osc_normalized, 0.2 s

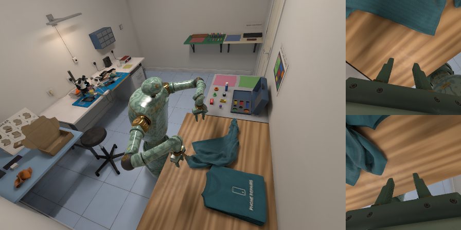R 449 -380 965, 2 1 -100, -18 -98 -2, 45. L 483 35 968, 3 -6 -100, -83 -56 0, 45. Base. Camera 722 -871 1884, -35 66 -67, 93 35 -14

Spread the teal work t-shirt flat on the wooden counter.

[0.012, 0.061, -0.049, 0.002, -0.033, 0.473, 0.19, -0.019, -0.075, -0.062, -0.016, -0.018, -0.001, 0.18, 0.000, 0.000, 0.000]
